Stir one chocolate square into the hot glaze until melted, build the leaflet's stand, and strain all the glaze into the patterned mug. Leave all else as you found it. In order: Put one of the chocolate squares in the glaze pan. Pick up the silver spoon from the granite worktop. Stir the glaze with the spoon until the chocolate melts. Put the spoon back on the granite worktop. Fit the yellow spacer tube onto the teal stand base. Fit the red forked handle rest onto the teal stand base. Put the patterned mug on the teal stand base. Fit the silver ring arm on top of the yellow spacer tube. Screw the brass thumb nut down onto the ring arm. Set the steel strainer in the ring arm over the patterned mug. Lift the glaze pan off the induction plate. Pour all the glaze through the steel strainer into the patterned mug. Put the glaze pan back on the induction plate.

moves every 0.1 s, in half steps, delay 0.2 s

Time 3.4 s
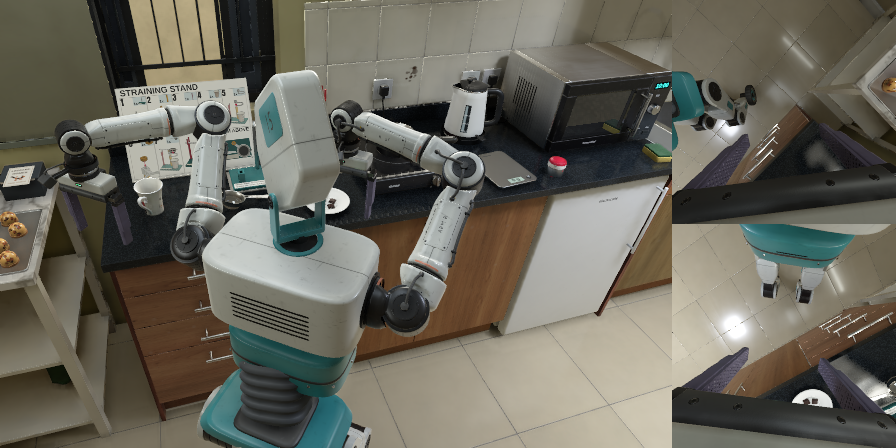C538 R510690513500600500407500536128e572634471 L364693484500600500406500535128e428633521

hold
R500496500 L500496500
R500484500e500484500 L500484500e500484500
R500468500e500466500 L500468500e500466500
R500454500e500456500 L500456500e500456500
R500448500e498454498 L500448500e500454498
R500452500e498456498 L500452500e500458498
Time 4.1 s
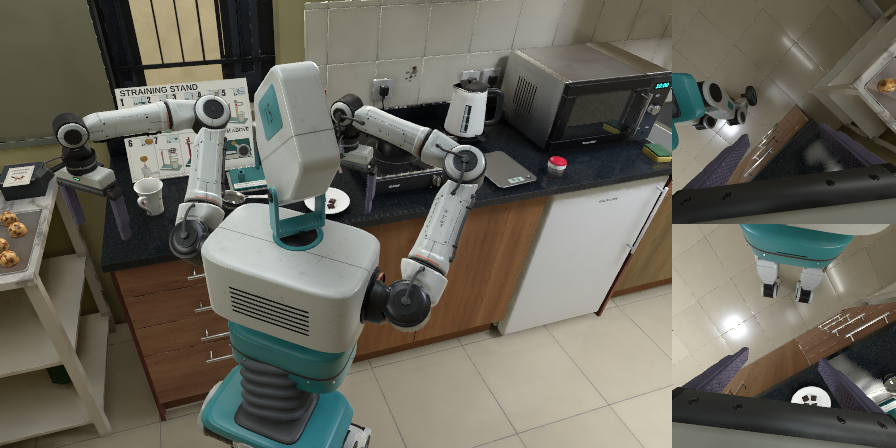C538 R510684513500600500407500536128e572630471 L364688484500600500406500535128e428629521

R500458500e500460500 L500458500e500460500
R500460500e500460500 L500460500e500460500
R500462500e500460500 L500462500e500460500
R500462500e500462500 L500462500e500460500
R500466500e502462502 L500466500e500462502
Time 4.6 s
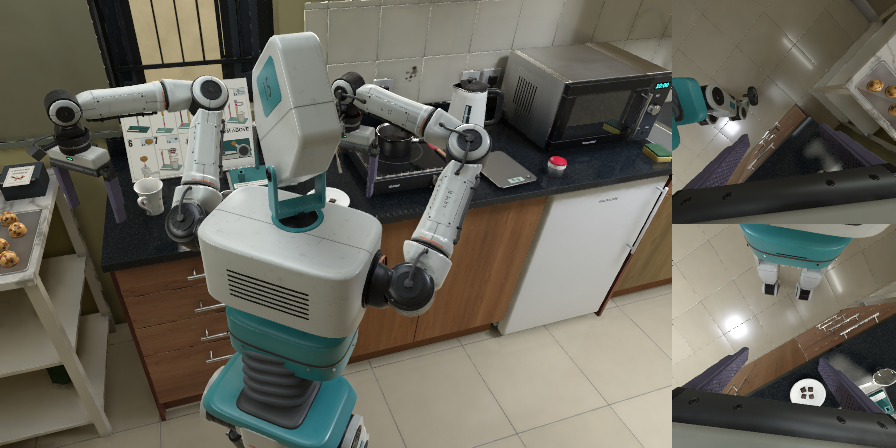C538 R510672513500600500407500536128e571618471 L364675484500600500406500535128e429618521

R500476500e504466501 L500476500e499466504
R500490500 L500490500
hold
hold
hold
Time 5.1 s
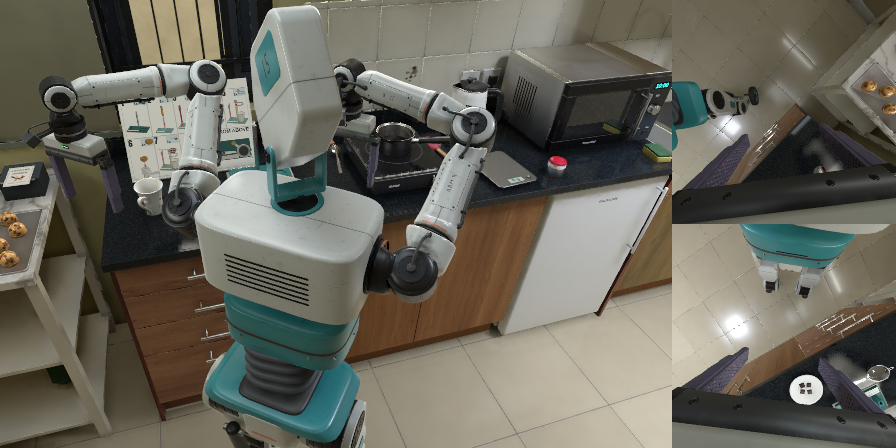C538 R510666513500600500407500535128e572609471 L364669484500600500406500535128e428609521

hold
B501500499
B504500494
B510500484
B516500472
B523499462
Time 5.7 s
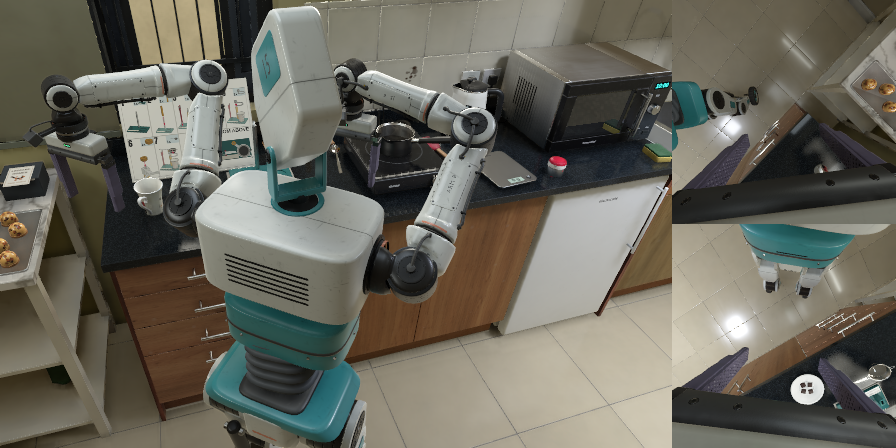C538 R512665513500600500407500537128e572610471 L365669486500600500407500537128e429609522

R504502501 L503500504 B529499453
B534498445
B538498437
B542497431
L502498502 B545497426
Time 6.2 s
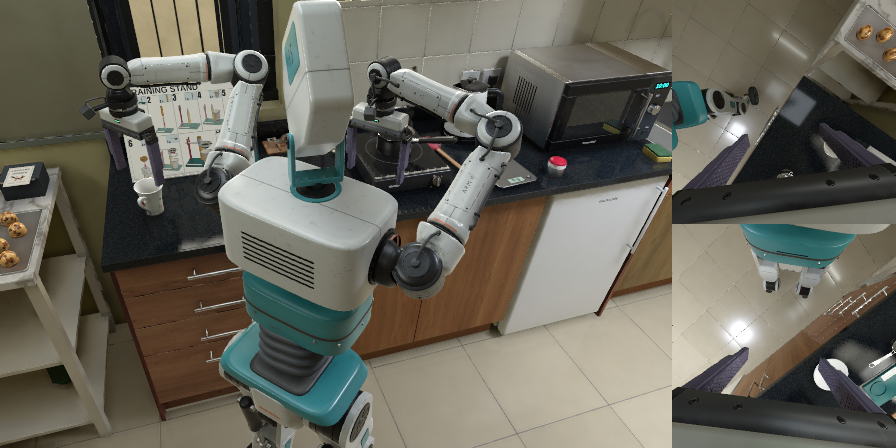C538 R533666520500600500415500552128e584610468 L384669519500600500415500552128e451609541

R502500500 B546497424
B547497423
B547496422
B546496424
B544497427
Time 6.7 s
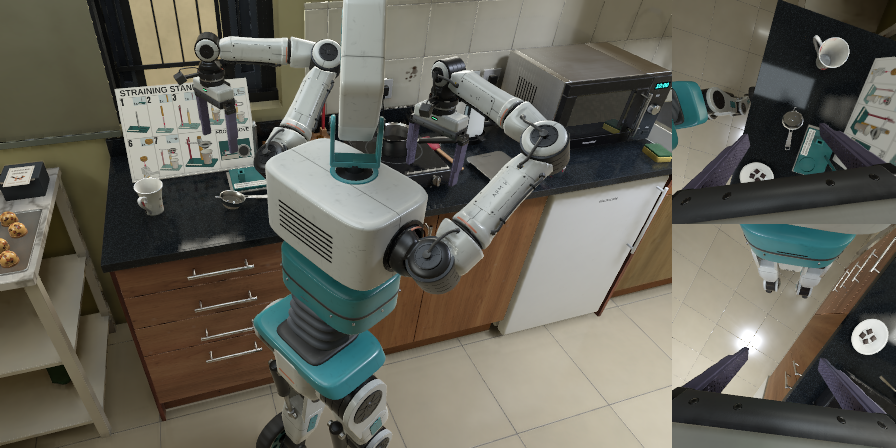C538 R575666523500600500436500576128e608610456 L432669569500600500435500576128e507609570

B541498432
L498500498 B537498438
B533498446
B528498455
R498498500 L498500498 B522499464
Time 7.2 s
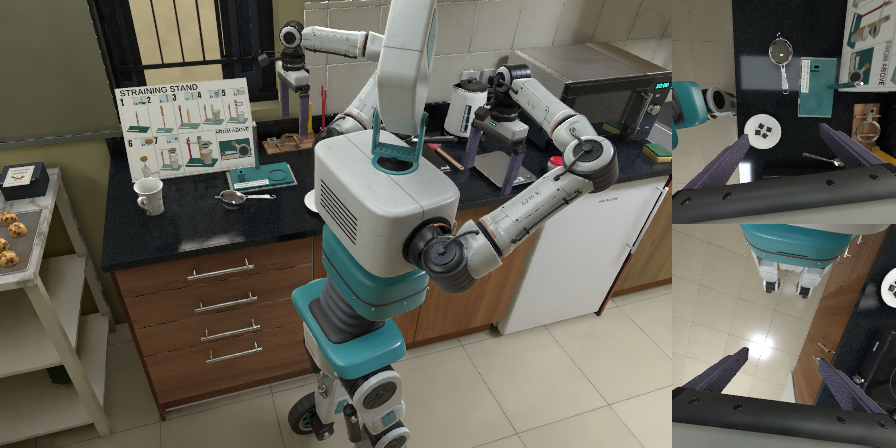C538 R607666515500600500457500590128e623610443 L481669596499600500457500590128e553609578

B515500474
B509500485
R496500501 L494500499
B500500505
L498500500 B499500513
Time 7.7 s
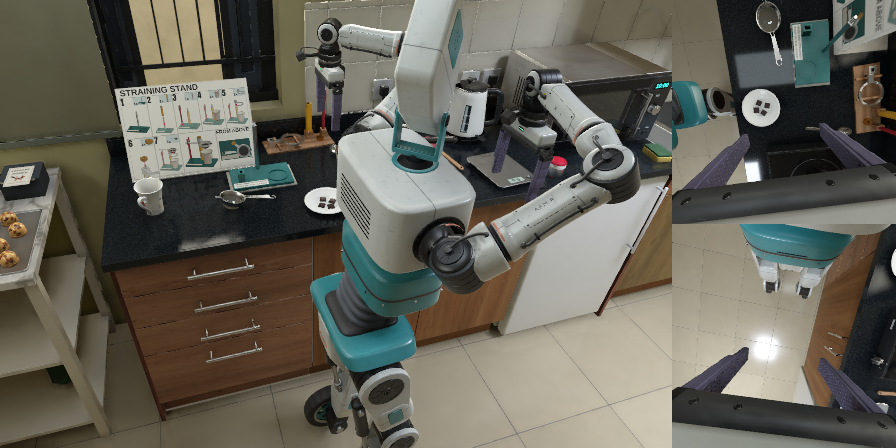C538 R617665511500600500465500593128e626610437 L498669602500600500464500593128e569609578

B500500521
R500500502 B500500529
L500500500 B500500536
B500500543
B501500549
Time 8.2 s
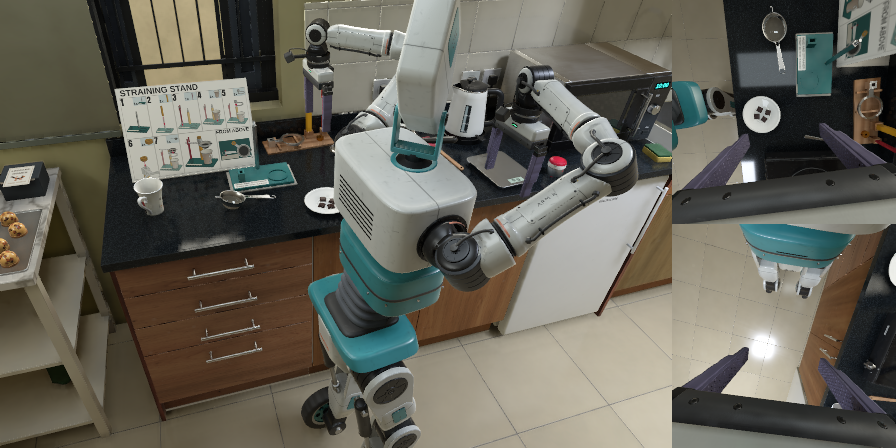C538 R614666518500600500458500591128e628610443 L488669598500600500457500590128e562609580

L498500500 B501500555
R500500502 B500500561
B500500567
B500500571
B500500574
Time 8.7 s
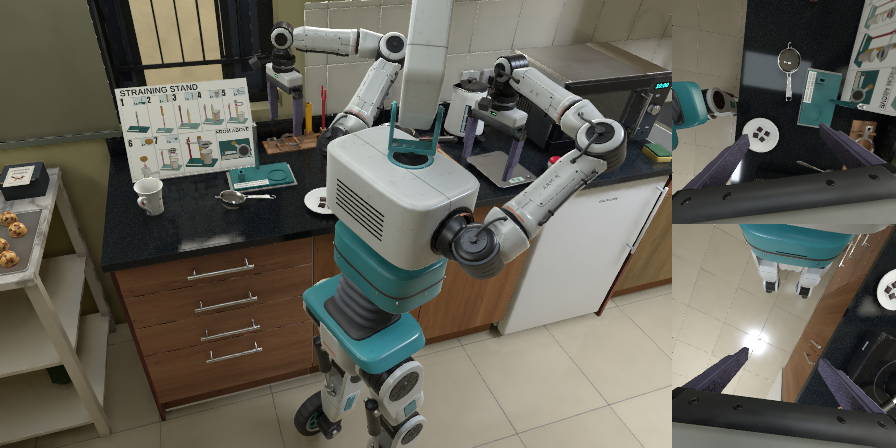C538 R603666534500600500440500580128e633610463 L463669587500600500440500580128e541609584

L500500500 B500500577
B500500580
B500500581
L500500498 B500500581
B500500581
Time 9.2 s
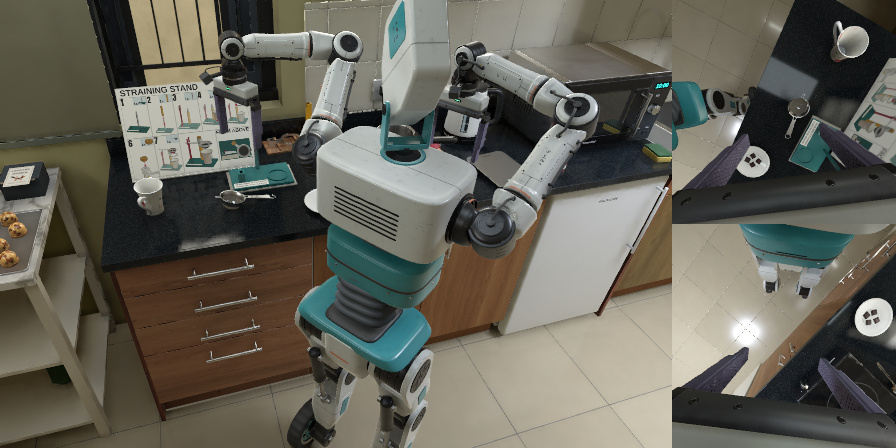C538 R582665553500600500419500559128e632610493 L433669562500600500419500559128e509609583

B500500581
B500500580
B500500577
B500500573
B500500569
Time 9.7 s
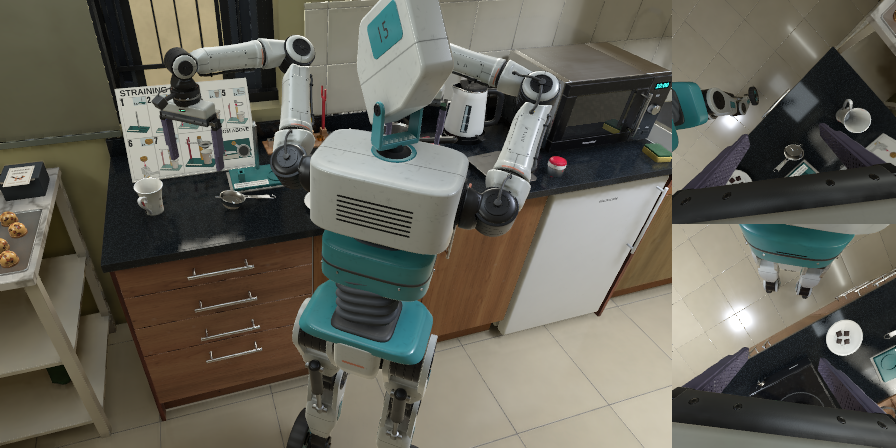C538 R556665565500600500405500531128e621610523 L411669528500600500405500531128e477609570

B500500565
L500500502 B500500560
B500500554
B500500548
B500500541
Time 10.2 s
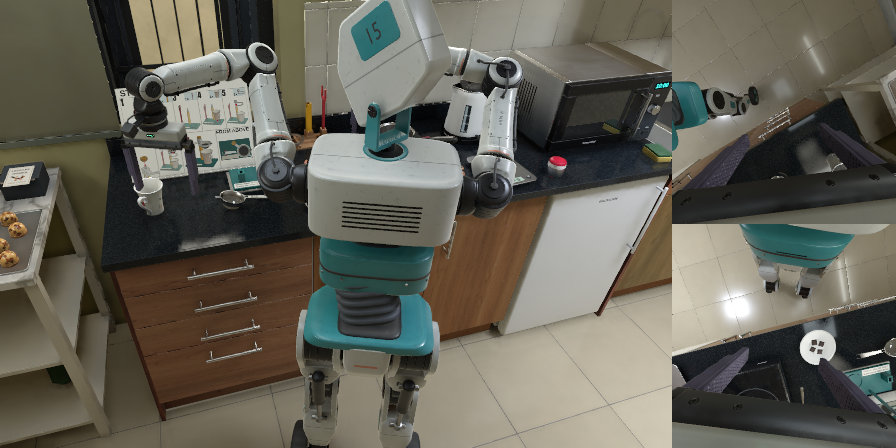C538 R531665568500600500400500504128e603610548 L401669494500600500400500504128e451609550

B500500534
R502500500 B500500527
L500500502 B500500519
B500500511
hold
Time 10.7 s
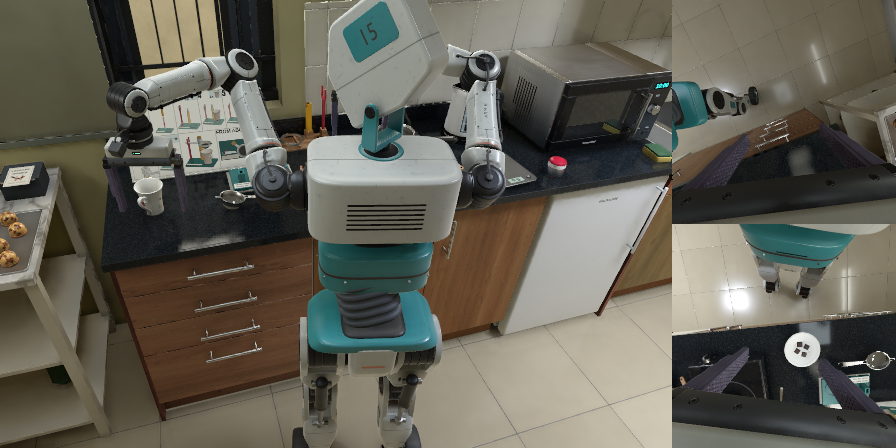C538 R520665567500600500400500493128e594610555 L400669479500600500400500492128e443609541

hold
R495514505502496502460
R485530510507490503460
R473552520511484505460
R464572528515478506460
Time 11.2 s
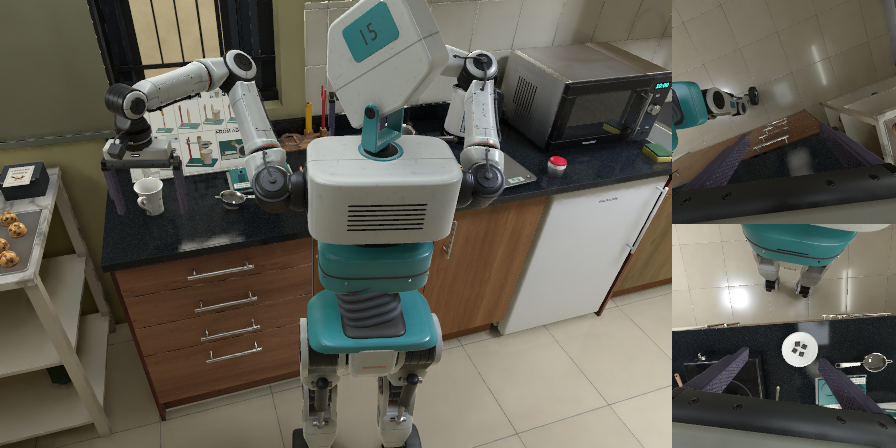C538 R519668568499600501401499489127e593610557 L400669477500600500400500491128e442609539

R458584530519472507466
R454586531520470509500
R454586531520472509500e484532516
R454586531520472509500
R454586531522472509500
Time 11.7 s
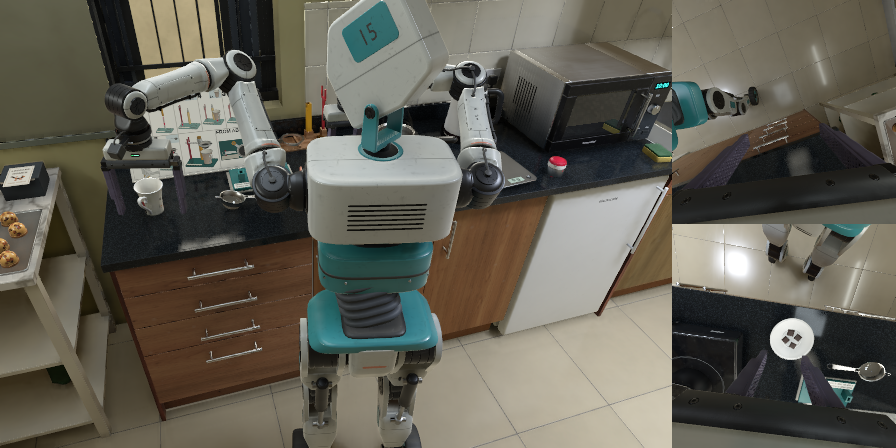C538 R507691577490598517407497464062e588620563 L400669477500600500400500491128e442609539

R454588531520472509500
R456584531520472509500
R460576528517474508500
R471556520513482506500 L500500498
R482536515509488505500
